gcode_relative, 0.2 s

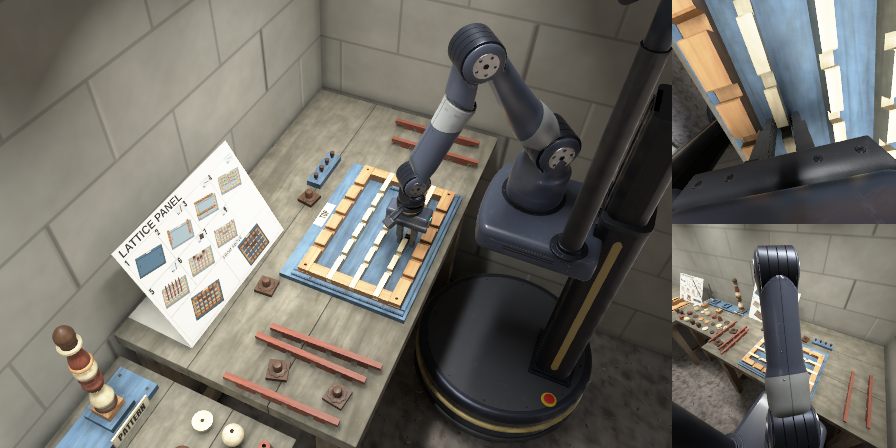R 328 215 31, 0 -1 -100, 100 0 0, 24. Base. Camera 36 1237 1227, 30 -61 -73, -90 -43 -1

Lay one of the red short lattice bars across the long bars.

G91 G1 X0.7 Y0.2 Z17.0
